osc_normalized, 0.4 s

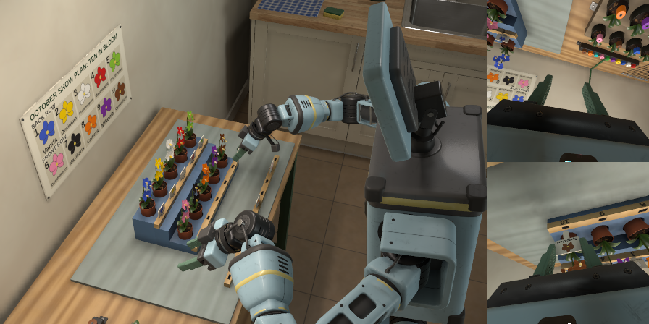R 556 -330 937, 50 0 -87, 0 100 0, 46. L 496 288 1133, 75 5 -66, -6 100 0, 59. Base. Camera 168 997 2124, 20 -72 -66, -96 -29 2

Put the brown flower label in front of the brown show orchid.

[0.086, 0.000, -0.065, -0.005, -0.006, -0.012, 0.21, 0.000, 0.000, 0.000, 0.000, 0.000, 0.000, -0.06, 0.000, 0.000, 0.000]
